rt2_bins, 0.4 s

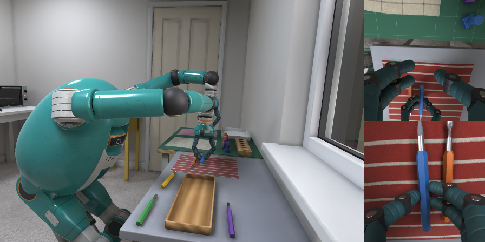R 496 118 36, 0 -1 -100, -100 -1 0, 10, tips 0 -14 145, 12 13 147, -12 13 146. L 499 277 150, -1 0 -100, 100 0 -1, 25, tips 0 22 145, 12 -21 146, -12 -21 146. Base. Camera 582 -887 335, -18 97 -14, 98 19 5

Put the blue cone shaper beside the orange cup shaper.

0 128 128 115 129 129 126 255 128 128 128 128 128 128 128 128 128 128 128 128 128 128 128 203 128 128 128 128 128 128 128 128 128 128 128 128
